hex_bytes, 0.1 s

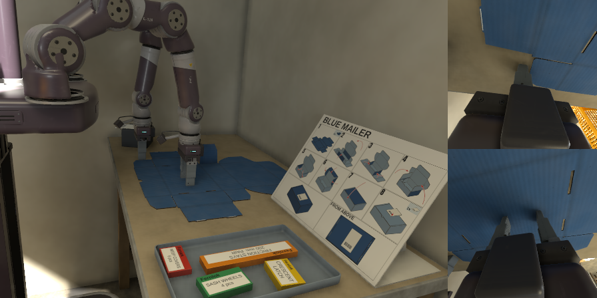R -87 420 1033, 0 100 0, 37 0 -93, 57. L -281 423 1229, 0 100 0, 36 0 -93, 0. Base. Camera 1235, 2 29 96, 100 -8 0

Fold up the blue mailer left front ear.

80080080080080080064B7FF81F7FA800800800FEF800800800
